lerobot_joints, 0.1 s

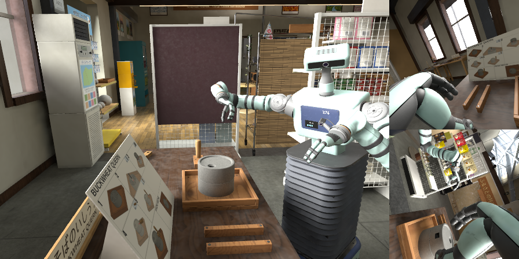R joints 35 86 1 111 140 -64 -37, 510 -269 238, 44 25 -86, 17 92 35, 48, tips 12 9 104, 18 69 105, 3 70 105. L joints 52 46 -9 119 59 -95 90, 617 202 203, 44 -37 -82, -90 -25 -37, 47, tips 13 -9 104, 17 -69 105, 3 -69 105. Torso joints 146. Base. Camera 1384 566 517, -61 -75 -26, -78 63 -2
{"right_j1.pos": 35.2, "right_j2.pos": 86.2, "right_j3.pos": 1.5, "right_j4.pos": 111.4, "right_j5.pos": 140.0, "right_j6.pos": -64.0, "right_j7.pos": -36.9, "right_grip.pos": 59, "right_thumb_x.pos": 12.4, "right_thumb_y.pos": 8.9, "right_thumb_z.pos": 104.1, "right_index_x.pos": 17.6, "right_index_y.pos": 69.0, "right_index_z.pos": 105.1, "right_middle_x.pos": 3.5, "right_middle_y.pos": 69.6, "right_middle_z.pos": 105.2, "left_j1.pos": 52.1, "left_j2.pos": 46.2, "left_j3.pos": -8.9, "left_j4.pos": 118.9, "left_j5.pos": 59.2, "left_j6.pos": -94.7, "left_j7.pos": 90.0, "left_grip.pos": 59, "left_thumb_x.pos": 12.9, "left_thumb_y.pos": -9.3, "left_thumb_z.pos": 104.2, "left_index_x.pos": 17.3, "left_index_y.pos": -69.0, "left_index_z.pos": 105.1, "left_middle_x.pos": 3.3, "left_middle_y.pos": -69.3, "left_middle_z.pos": 105.2, "t1.pos": 146.4, "forward.pos": 0.0, "left.pos": 0.0, "turn_left.pos": 0.0}

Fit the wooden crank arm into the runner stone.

{"right_j1.pos": 35.2, "right_j2.pos": 86.1, "right_j3.pos": 1.5, "right_j4.pos": 111.3, "right_j5.pos": 140.0, "right_j6.pos": -64.1, "right_j7.pos": -37.0, "right_grip.pos": 60, "right_thumb_x.pos": 11.9, "right_thumb_y.pos": 8.9, "right_thumb_z.pos": 104.2, "right_index_x.pos": 17.7, "right_index_y.pos": 68.6, "right_index_z.pos": 105.8, "right_middle_x.pos": 3.7, "right_middle_y.pos": 70.1, "right_middle_z.pos": 105.3, "left_j1.pos": 52.2, "left_j2.pos": 46.1, "left_j3.pos": -9.1, "left_j4.pos": 118.8, "left_j5.pos": 59.0, "left_j6.pos": -94.7, "left_j7.pos": 90.0, "left_grip.pos": 58, "left_thumb_x.pos": 13.4, "left_thumb_y.pos": -9.4, "left_thumb_z.pos": 104.8, "left_index_x.pos": 17.7, "left_index_y.pos": -68.8, "left_index_z.pos": 105.3, "left_middle_x.pos": 3.0, "left_middle_y.pos": -69.2, "left_middle_z.pos": 105.3, "t1.pos": 146.4, "forward.pos": -32.8, "left.pos": -54.2, "turn_left.pos": 5.5}
